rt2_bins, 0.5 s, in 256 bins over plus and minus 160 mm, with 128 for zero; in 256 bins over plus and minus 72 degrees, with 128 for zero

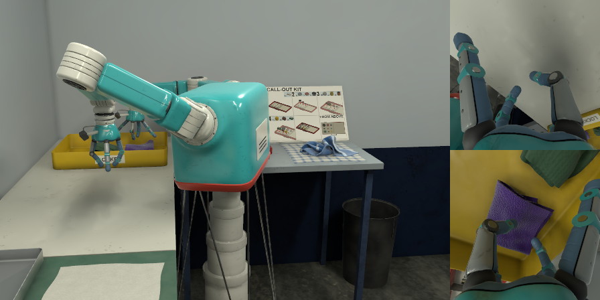R 559 -451 74, 4 0 -100, 10 -99 1, 36, tips 0 -25 123, 96 0 108, 0 25 123, -93 0 112. L 324 226 159, -1 0 -100, 87 49 -1, 24, tips 0 19 123, 92 0 112, 0 -19 123, -95 0 109. Base. Camera -382 1456 573, 25 -93 -26, -97 -26 0

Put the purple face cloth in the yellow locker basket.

0 133 121 98 128 128 127 181 128 128 128 128 128 128 128 128 128 128 128 128 128 128 128 128 128 128 206 128 128 128 128 128 128 128 128 128 128 128 128 128 128 128
